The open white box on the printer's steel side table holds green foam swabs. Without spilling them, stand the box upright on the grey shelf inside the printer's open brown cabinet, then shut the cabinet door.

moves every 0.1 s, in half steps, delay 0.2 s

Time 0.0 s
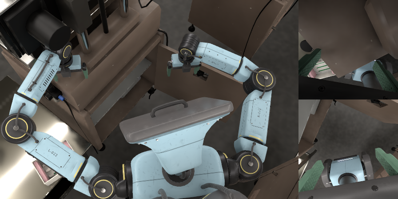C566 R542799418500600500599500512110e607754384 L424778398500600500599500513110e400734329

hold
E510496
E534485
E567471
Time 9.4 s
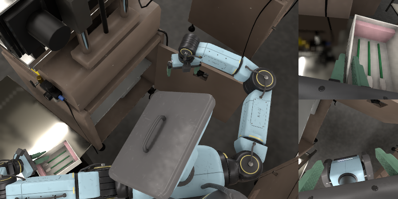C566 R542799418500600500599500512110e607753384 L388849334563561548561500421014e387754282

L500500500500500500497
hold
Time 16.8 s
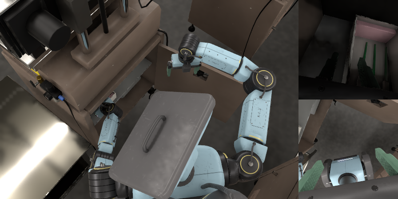C566 R543799418500600500599500512108e608753384 L428892420437561548561500579042e456833323

R581528521499500494460 L542448464515500519500
R591530523498500492460 L562460450516500523500
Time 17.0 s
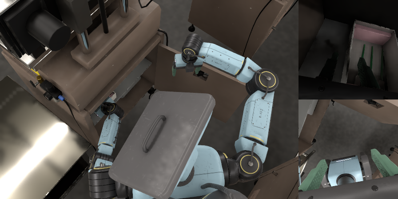C566 R550802420502600500599499512079e613755383 L430886418435557550561500579042e455834319

R593532524498500492460 L575480441514500518500
R593532524499500494460 L583498439
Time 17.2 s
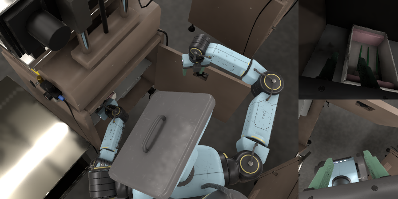C566 R560805422504600499599496512050e618756381 L437881413431549554561500579042e457836313

R593532524501500493465 L588508440
R593532524501500493500 L577500440501498502500
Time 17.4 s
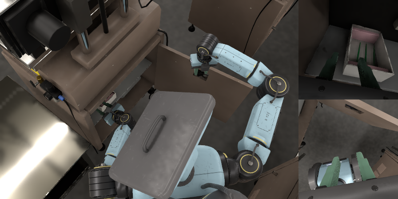C566 R570809425507600498599494512021e623758378 L446881406430545555561499579042e461838307

R593532524501500493500 L555478433503496505500e519508450
R593530524503500492500 L523450432504494507500
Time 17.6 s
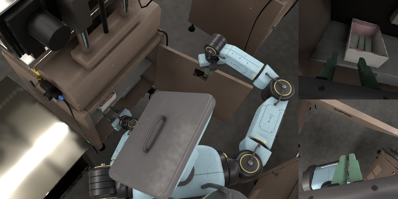C566 R581812427509600498599491512000e628759376 L455881399429544555561499579042e466839302

R593532524503500492500 L488430434505494509500
R592532522503500492500 L469418440506492511500
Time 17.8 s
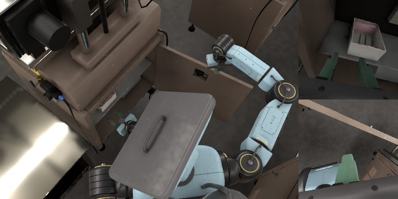C566 R591816430512599499599488512000e632760373 L458876391427542554560500580042e466840296

R595532523503500492500 L463414438506490512500
R593532524505502493500 L467414436506490512500
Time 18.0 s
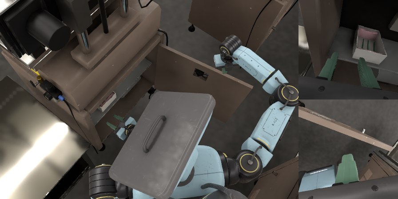C566 R601819432515599500598485512000e635762371 L455867385424538553558500582042e463840289

R591536523505502493500 L469414435505492513500e473492453
R587544520503500494500 L467414436504492512500e470490455
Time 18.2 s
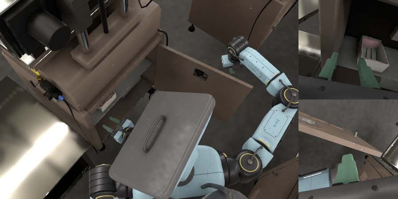C566 R611823434518598501598482512000e637763369 L452858378421534552555500584042e461839283

R576558517503500494500 L468414438506492511500e475488457
R564572514504500495500 L469414435506490511500e478488457
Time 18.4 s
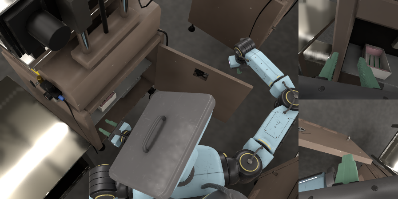C566 R621827436520598502597480511000e639764368 L448848371419530550553501585042e458838278

R544584511 L469416435506490511500
R526584507504500498500 L471420441506492511500
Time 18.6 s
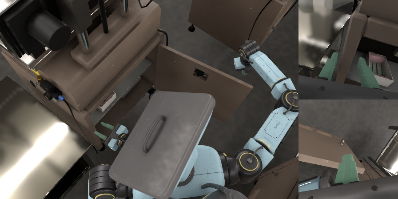C566 R629835438522598503597478511000e639767367 L445839363416526548550501587042e455837273

R513572504 L474428446506494511500
R504548503 L481448460504494507500e499490469
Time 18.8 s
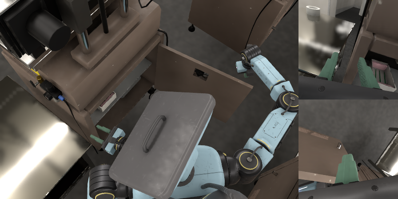C566 R632845439522597504597477511000e638771367 L442830357414522546547501588042e453835269

R500522500 L490474480e507496483
Le504500495
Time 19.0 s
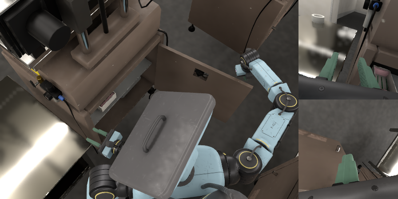C566 R633850439522597504597477511000e637774368 L440824352413519545546500589042e453834265

hold
hold
